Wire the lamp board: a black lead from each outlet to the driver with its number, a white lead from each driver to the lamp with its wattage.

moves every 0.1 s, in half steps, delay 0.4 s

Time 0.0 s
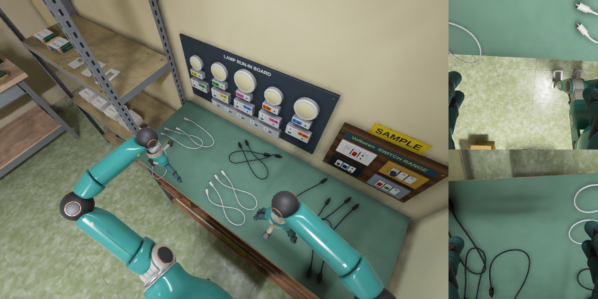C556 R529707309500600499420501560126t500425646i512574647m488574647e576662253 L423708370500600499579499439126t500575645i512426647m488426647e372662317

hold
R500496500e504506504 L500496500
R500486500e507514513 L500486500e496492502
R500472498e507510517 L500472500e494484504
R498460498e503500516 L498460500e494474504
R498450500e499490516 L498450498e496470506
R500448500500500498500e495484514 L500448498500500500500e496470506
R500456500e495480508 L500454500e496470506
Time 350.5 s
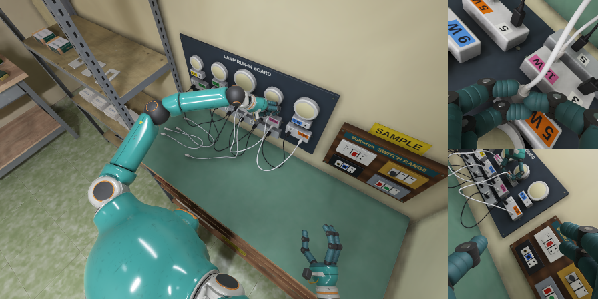C556 R559689301501492600554416493079t500452646i512547647m488548647e537630210 L538684423566571524425564519000t500509629i512488632m488502628e425650402

Lt500504500i500497500m500496500
Lt500505500i500496500m500495500
Lt500508500i500492499m500485501
Lt500505500i500495499m500486502
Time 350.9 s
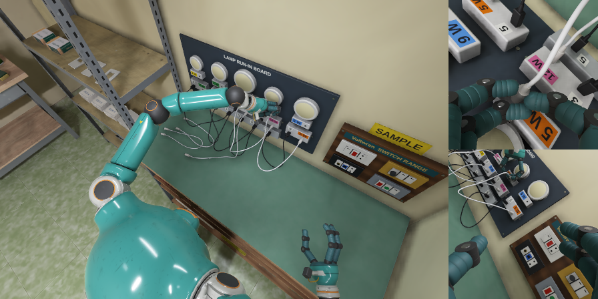C556 R559690302501492600554416493079t500452646i512547647m488548647e537630210 L538684422566571524425564518000t500510630i512487632m488501628e425650402

Lt500503500i500499499m500488502
Lm500490503
Lm500491503
Lm500491503
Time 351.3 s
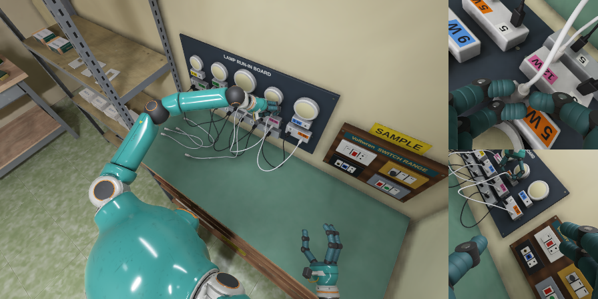C556 R559690302501492600554416493079t500452646i512547647m488548647e537630210 L538684422566571524425564518013t500517630i512482632m488492628e425650402

L502498502t500503500i500498499m500488503
L496490500t500504500m500487504
L486482497t500503500m500488504
L477476490m500494502
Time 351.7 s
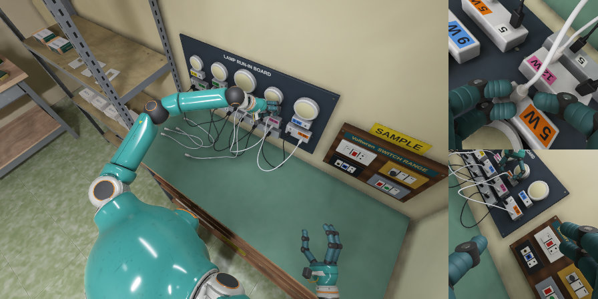C556 R559690302501492600554416493079t500452646i512547647m488548647e537630210 L538684422566571524425564518018t500518630i512482631m488486628e424650402

L467468484i500499500m500503499
L452456475m500506498
L442450468
L444452468e450464503
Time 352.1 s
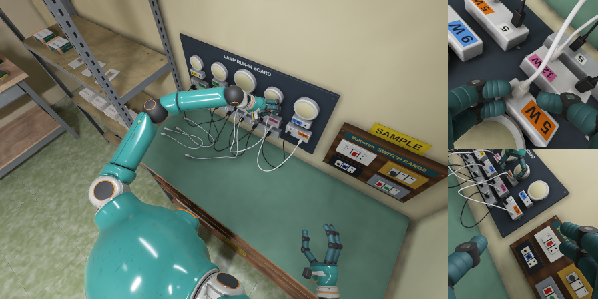C556 R559690302501492600554416493079t500452646i512547647m488548647e537630210 L536682422566571524425564518028t500522629i512480630m488473632e421648403

L454462473m500502500
L475480484
hold
L500500500
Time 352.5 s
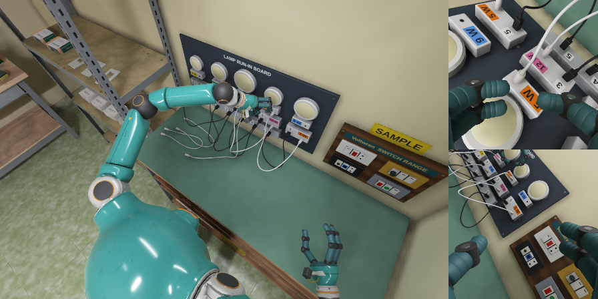C556 R559690302501492600554416493079t500452646i512547647m488548647e537630210 L525672416566571525425564519027t500522629i512479630m488478631e411642405

hold
L496500496
L481506483500496502500
L464514469500490502500
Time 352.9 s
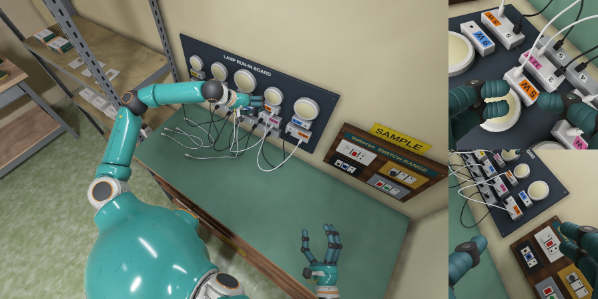C556 R559690302501492600554416493079t500452646i512547647m488548647e537630210 L520668413566571525425564518026t500522630i512479630m488479631e408640405

L446530466502482504500
L432546471502472506500
L427558483501466508500
L424568493501464508500e474500502
